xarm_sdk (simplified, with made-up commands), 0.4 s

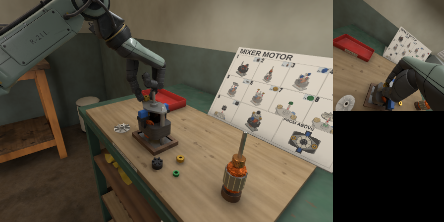R 619 156 156, 0 -1 -100, 99 14 0, 4, tips 20 39 149, 21 73 151, 8 52 85, -13 48 75. Camera 524 -346 350, 27 86 -43, 96 -29 2
arm.set_servo_cartesian([619.1, 156.2, 156.5, -179.9, 0.4, 98.0])
arm.set_gripper_position(27)
arm.move_thumb(20.3, 39.4, 148.5)
arm.move_index(21.0, 72.6, 150.5)
arm.move_middle(8.3, 51.8, 84.8)
arm.move_ring(-13.4, 48.3, 75.0)

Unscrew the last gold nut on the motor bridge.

arm.set_servo_cartesian([620.2, 156.8, 156.6, -180.0, -0.1, 132.2])
arm.set_gripper_position(0)
arm.move_thumb(21.3, 53.7, 144.3)
arm.move_index(24.0, 56.1, 145.3)
arm.move_middle(8.3, 51.8, 79.4)
arm.move_ring(-13.4, 49.3, 71.0)
